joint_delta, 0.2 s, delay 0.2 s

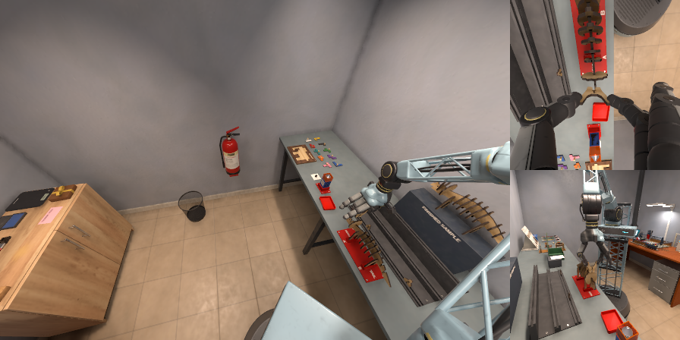R joints 20 40 31 106 -27 42 -102, 694 46 223, -3 3 -100, -62 79 4, 42, tips 0 -34 175, 30 106 172, 0 31 177, -30 95 176. Torso joints 680. Base. Camera 7 249 978, 59 39 -71, 55 -83 0

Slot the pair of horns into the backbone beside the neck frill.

R490544495499458465458485t500527491i500502499m500459483r500500500 B500500500
